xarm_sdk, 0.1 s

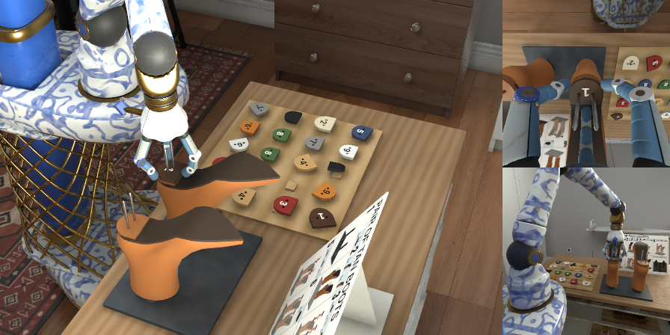R 383 -300 208, 1 -1 -100, 54 84 0, 53, tips 0 -35 146, 30 16 146, -30 17 146. Base. Camera 900 -1193 1100, -27 70 -66, 94 35 -2
arm.set_servo_cartesian([383.2, -299.8, 207.7, -179.9, 0.6, 147.3])
arm.set_gripper_position(317)
arm.move_thumb(0.0, -35.1, 146.2)
arm.move_index(30.2, 16.3, 146.4)
arm.move_middle(-29.6, 16.8, 146.1)
base.move(0.0, 0.0, 0.0)

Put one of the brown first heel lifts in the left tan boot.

arm.set_servo_cartesian([382.8, -300.1, 246.2, -179.8, 0.6, 146.8])
arm.set_gripper_position(354)
arm.move_thumb(0.0, -37.1, 146.2)
arm.move_index(32.2, 18.3, 146.4)
arm.move_middle(-32.9, 19.1, 146.7)
base.move(-0.1, -0.1, 0.0)
